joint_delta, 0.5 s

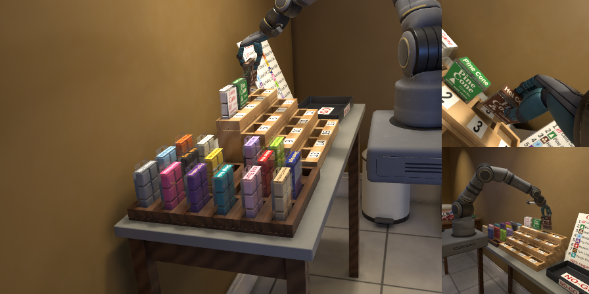R joints 71 33 46 91 -5 24 -35, 542 -264 1031, 13 -9 -99, 99 -3 13, 20, tips 12 23 104, 18 55 106, 3 56 105. Torso joints 572. Base. Camera 131 1097 1259, 35 -88 -32, -94 -33 -10

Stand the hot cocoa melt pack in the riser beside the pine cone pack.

R492499482521498475517485t502514496i500490497m500495498 B500500500
